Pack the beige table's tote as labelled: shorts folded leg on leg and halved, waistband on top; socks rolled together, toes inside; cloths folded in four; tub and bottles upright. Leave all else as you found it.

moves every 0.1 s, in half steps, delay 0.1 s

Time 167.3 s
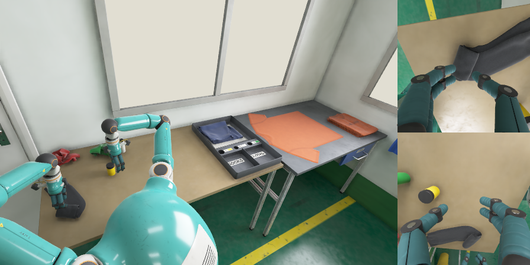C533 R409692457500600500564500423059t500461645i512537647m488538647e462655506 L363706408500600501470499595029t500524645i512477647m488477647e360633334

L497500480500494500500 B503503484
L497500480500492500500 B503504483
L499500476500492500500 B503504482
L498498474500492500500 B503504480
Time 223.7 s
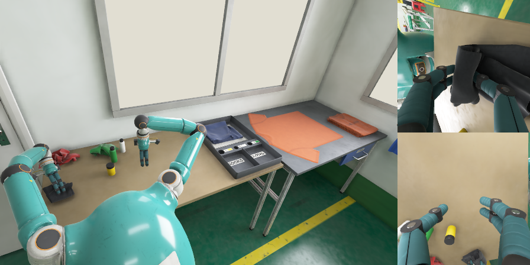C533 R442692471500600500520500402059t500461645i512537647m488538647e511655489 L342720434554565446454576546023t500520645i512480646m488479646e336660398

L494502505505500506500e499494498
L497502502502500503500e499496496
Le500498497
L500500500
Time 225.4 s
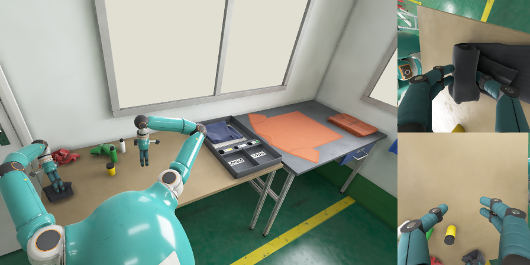C533 R442692471500600500520500402059t500461645i512537647m488538647e511655489 L339720436545577455446564555036t500527645i512474647m488474646e334654394

L493498508508500507500t500503500i500497500m500496500
L493498508508500507500t500502500
L493498508508500507500t500503500i500497500m500497500
L492496506506500508500i500497500
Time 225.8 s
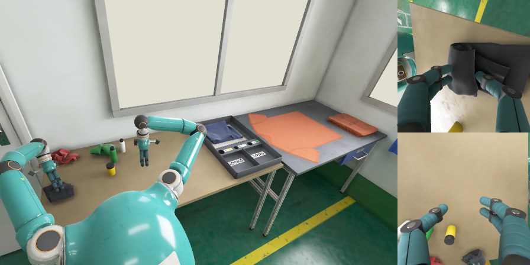C533 R442692471500600500520500402059t500461645i512537647m488538647e511655489 L338719438541582460442557558044t500531645i512470647m488470646e334651392

L493496508506500508500t500503500i500496500m500497500
L493496508509500509500e492494489
L492496506509500509500t500504500i500496500m500496500e490494483
L497494502510500510500t500503500e492484479
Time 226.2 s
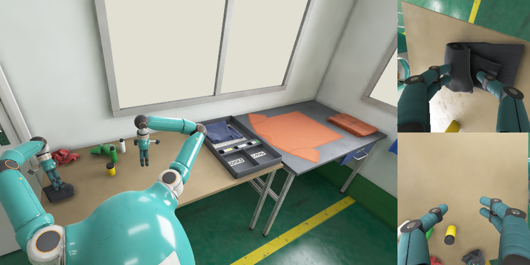C533 R442692471500600500520500402059t500461645i512537647m488538647e511655489 L336719440536586464439551561049t500534645i512467647m488467646e333649390

L502490499511500512500t500504500i500497500m500496500
L503488498512500513500e486480463
L502486499515500514500t500503500i500497500m500497500e480486460
L499488498514500512500i500497500
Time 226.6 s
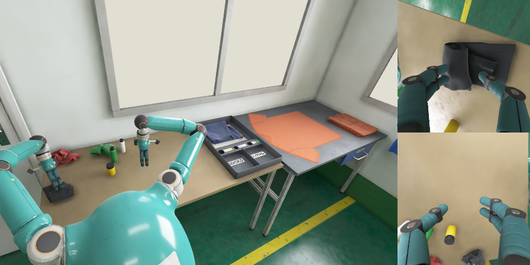C533 R442692471500600500520500402059t500461645i512537647m488538647e511655489 L336717440528592473435539565056t500537645i512464647m488464646e330645383

L502486499512500513500t500503500i500496500m500497500
L503486498512500513500t500503500m500497500e493482470
L503488498512500513500t500503500i500497500m500497500e489490468
L505490494516500515500e489486461
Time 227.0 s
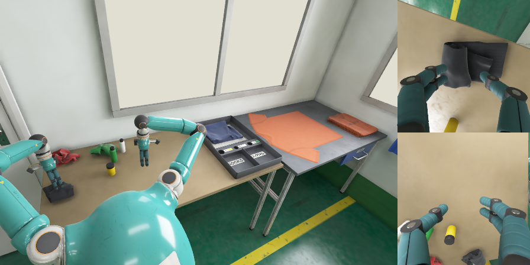C533 R442692471500600500520500402059t500461645i512537647m488538647e511655489 L336714439518597482432525568062t500540645i512461647m488461646e329641376

L512492489517500517500t500502500i500498500m500498500e488486457
L515492487517500517500e486492453
L513492488517500517500t500502500i500498500m500498500e487496458
L513492488517500517500e487500462
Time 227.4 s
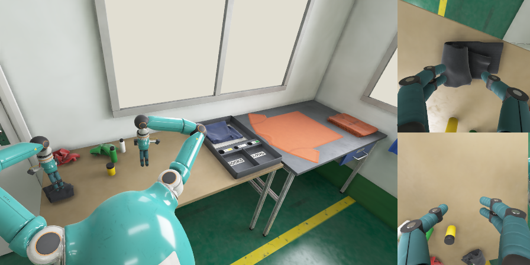C533 R442692471500600500520500402059t500461645i512537647m488538647e511655489 L338712437505600495429507570066t500542645i512459647m488459646e326639366

L513494488517500517500t500502500i500498500m500498500e487504462
L512494486517500517500i500498500m500498500e488506467
L512492489515500517500e489506471
L508496494510500510500
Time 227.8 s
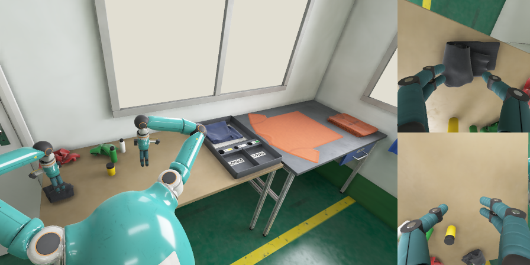C533 R442692471500600500520500402059t500461645i512537647m488538647e511655489 L341710435492599509430488570070t500544645i512457647m488457646e323640359

hold
L500500500
hold
L500500497t500499500i500501500m500501500
L505500494502500503500t500495500i500503500m500503500
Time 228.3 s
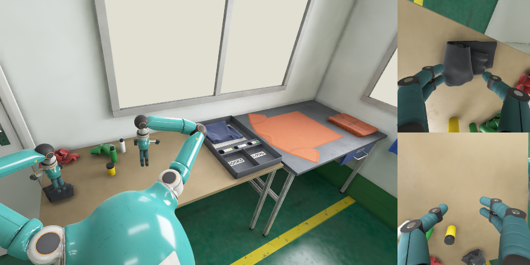C533 R442692471500600500520500402059t500461645i512537647m488538647e511655489 L341710434489599512430484570070t500544645i512457647m488457646e323640358

L510502490504500505500t500496500
L514502485506500508500t500498500i500501500m500502500
L517504480510500510500t500496500i500504500m500504500e495506484
L517506480510500510500t500495500i500505500m500505500e493510483
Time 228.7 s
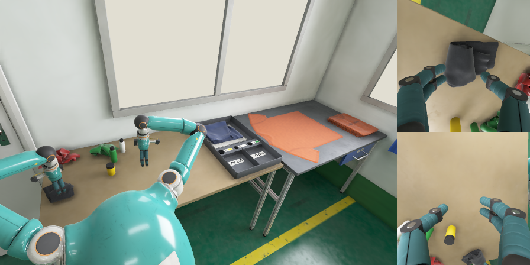C533 R442692471500600500520500402059t500461645i512537647m488538647e511655489 L344711432484597516431478569064t500541645i512459647m488459646e322640355

L514508482510500510500i500509500m500505500e495510489
L512508489510500510500t500495500i500505500m500505500
L509512491510500510500t500495500i500505500m500505500
L505518494506500508500t500495500i500505500m500505500
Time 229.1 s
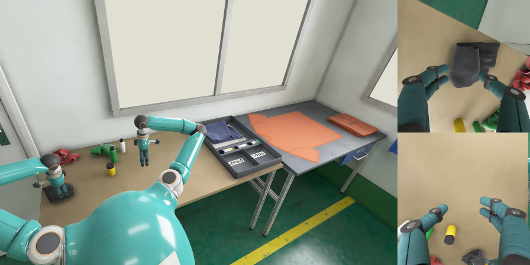C533 R442692471500600500520500402059t500461645i512537647m488538647e511655489 L346712429476594524433467567053t500535645i512466647m488465646e321641353

L503526498504500505500t500495500i500505500m500505500
L500534500i500505500m500505500
L500536500t500497500i500502500m500502500
L500528500t500495499i500504499m500503499
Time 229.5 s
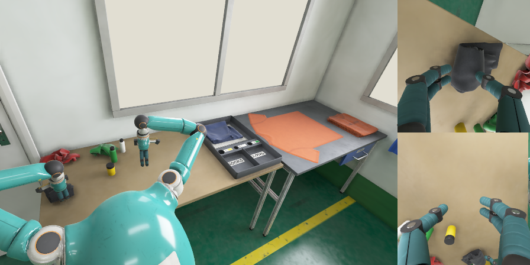C533 R442692471500600500520500402059t500461645i512537647m488538647e511655489 L347720428473593526434463566042t500530645i512471647m488470647e320644355

L500518500t500499500i500501500m500502500
Lt500501500m500501500
L500502500
hold
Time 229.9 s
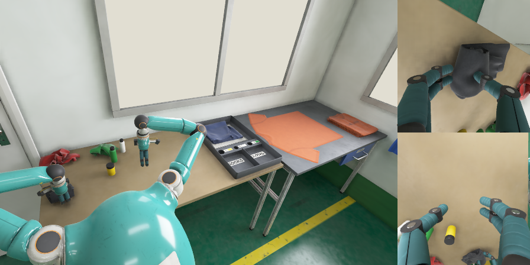C533 R442692471500600500520500402059t500461645i512537647m488538647e511655489 L347722428473593526434463566040t500529645i512472647m488472646e320645356

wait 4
Lt500498500i500502500m500503500
L498500501t500496500i500503500
L497502502t500492498i500506498m500506499
L495502504t500489497i500509498m500508498
L495502504t500490497i500509498m500508498
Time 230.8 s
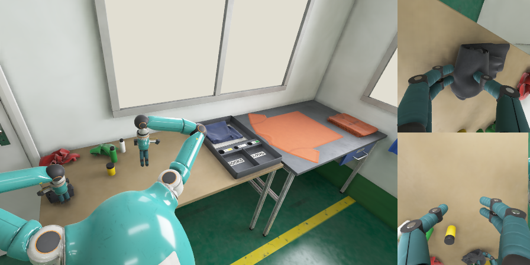C533 R442692471500600500520500402059t500461645i512537647m488538647e511655489 L346722429473593526434463566031t500524644i512476646m488476646e320645356

L498502504t500493498i500507499m500506499
L498502504t500495499i500505499m500505499
L497502502t500495500i500505500m500505500
L497502502
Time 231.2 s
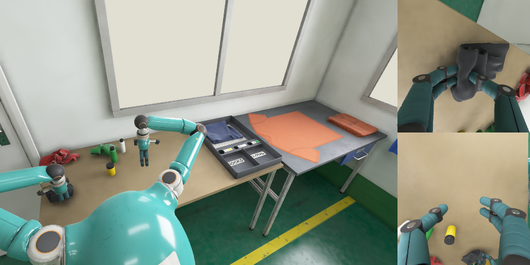C533 R442692471500600500520500402059t500461645i512537647m488538647e511655489 L346722429473593526434463566016t500516642i512483645m488482645e320645356

L495502504t500496500i500504500m500504500
Lt500495499i500505499m500505499
L497502502t500495499i500505499m500505499
L495502504t500495499m500505499
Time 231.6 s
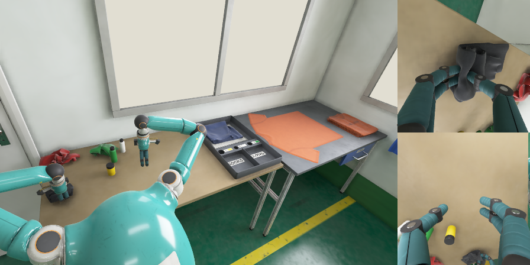C533 R442692471500600500520500402059t500461645i512537647m488538647e511655489 L345723430473593526434463566010t500513643i512487645m488485645e320646356

Lt500495498i500504499m500505499
L498502504t500494498i500505499m500505499
L496504505
L495504504m500505499
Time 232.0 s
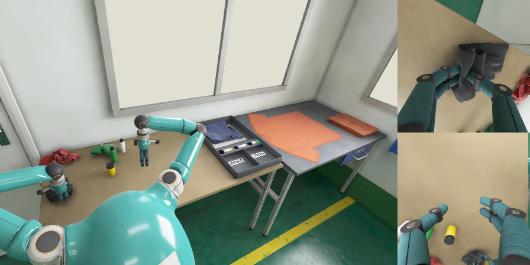C533 R442692471500600500520500402059t500461645i512537647m488538647e511655489 L344723431473593526434463566009t500513643i512488645m488486645e320646357

Lt500494498
hold
hold
Lm500505498
Lt500493498i500505498
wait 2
Lm500506499
hold
Le506488501
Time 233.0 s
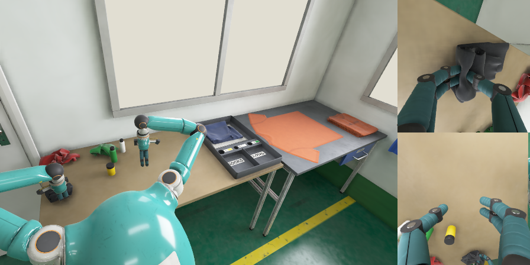C533 R442692471500600500520500402059t500461645i512537647m488538647e511655489 L344723431473593526434463566008t500513644i512488645m488487646e320646357

Li500506499m500506498e513472501
Le517466503
Le518464504
Lt500492497i500506498m500506498e519466506
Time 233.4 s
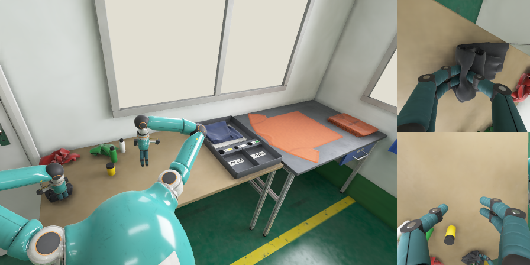C533 R442692471500600500520500402059t500461645i512537647m488538647e511655489 L344723431473593526434463566008t500513644i512489646m488487646e323639358

L498500501499500498500e516472505
L498498501496500495500e511480502
L498494501491500491500e508486501
L497492502488500487500
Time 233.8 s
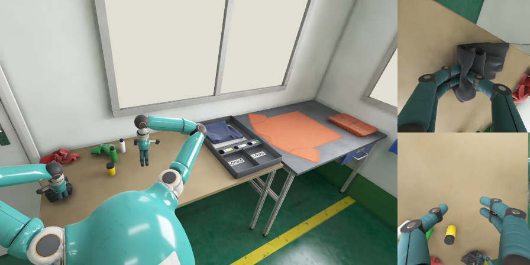C533 R442692471500600500520500402059t500461645i512537647m488538647e511655489 L344722431477594523433467567008t500513644i512489646m488487646e326634358

L498488504487500485500
L496488505487500485500m500507498
L495488504485502486500
L495488504484502485500
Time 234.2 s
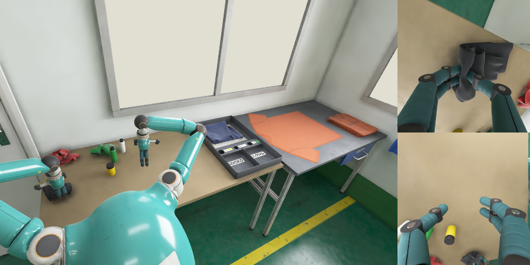C533 R442692471500600500520500402059t500461645i512537647m488538647e511655489 L343720432486598514431480569007t500512644i512489646m488487646e326635359

L496488505485500483500t500492497
L496490505487500485500
L496490505485500486500m500507497
L495488506485500486500i500507497
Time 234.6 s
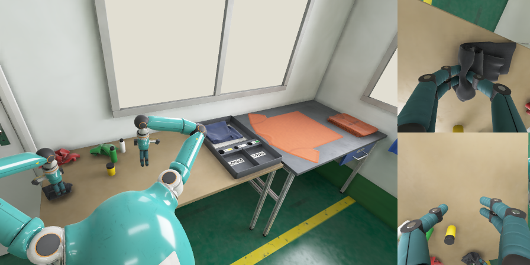C533 R442692471500600500520500402059t500461645i512537647m488538647e511655489 L343717432498600503430497571007t500512644i512488646m488487646e325637362

L493488508487500485500
L492488506485500483500
L490488507484500485500
L488488511485500486500
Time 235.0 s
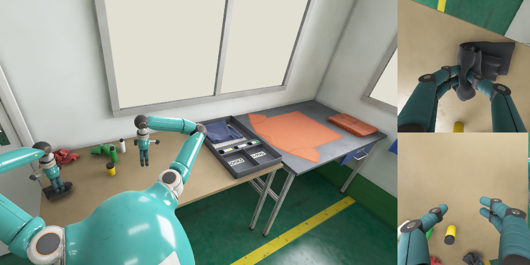C533 R442692471500600500520500402059t500461645i512537647m488538647e511655489 L342715433510599491430513570007t500512644i512488646m488487646e326640368

L488490511485500486500
L485492511485500486500
L485494511487500485500
L485498513487500485500
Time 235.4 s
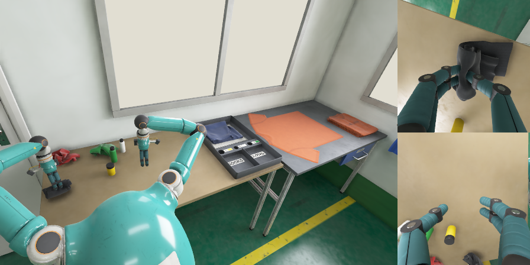C533 R442692471500600500520500402059t500461645i512537647m488538647e511655489 L339712436522595479433531568006t500512644i512488646m488487646e326644375

L483502515485500486500
L480504517485500486500
L477504519485500486500
L477506519485500486500
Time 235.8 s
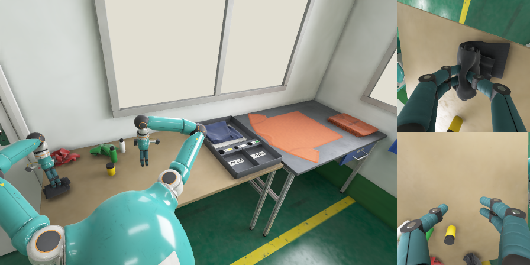C533 R442692471500600500520500402059t500461645i512537647m488538647e511655489 L335712439531590469437544564006t500511644i512488646m488488646e329651385

L477512519485500486500
L477522519484500485500
L485532511485500486500e538558566
L494530502487500489500e541530549
